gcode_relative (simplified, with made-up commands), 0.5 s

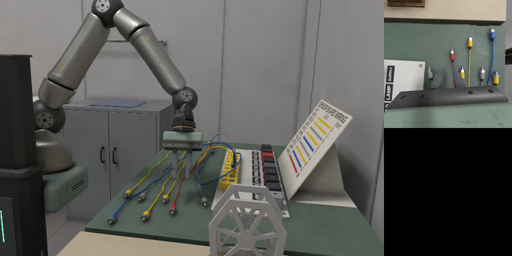R -17 -446 88, -41 -6 -91, -14 99 0, 24. Base. Camera -896 -620 413, 97 16 -21, 17 -98 3

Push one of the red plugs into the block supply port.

G91 G1 X-17.1 Y13.4 Z-16.0 A-1.2 B6.9 C-0.1 S23.9
